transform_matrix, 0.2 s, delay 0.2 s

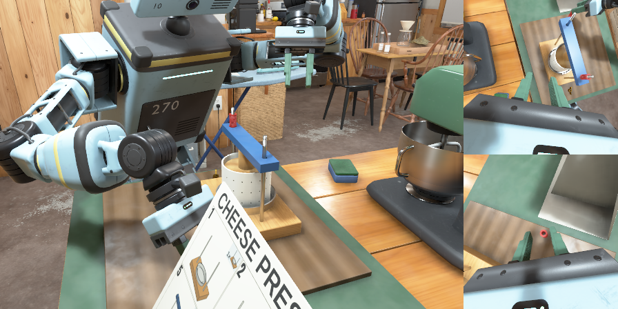R 708 -309 80, 60 14 -79, 22 -98 -1, 36. L 535 63 288, 35 -36 -86, -73 -68 -1, 34. Base. Camera 1060 -555 476, -71 57 -42, 63 78 0
right matrix: 0.772 0.218 0.597 0.708 0.164 -0.976 0.144 -0.309 0.614 -0.013 -0.790 0.080; gripper: 0.036
left matrix: 0.583 -0.732 0.352 0.535 -0.637 -0.681 -0.361 0.063 0.505 -0.014 -0.863 0.288; gripper: 0.034
base: 0.000 0.000 0.000

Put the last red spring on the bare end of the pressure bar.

right matrix: 0.769 0.226 0.598 0.713 0.176 -0.974 0.142 -0.311 0.615 -0.004 -0.789 0.051
left matrix: 0.582 -0.732 0.353 0.535 -0.637 -0.681 -0.361 0.062 0.505 -0.014 -0.863 0.288
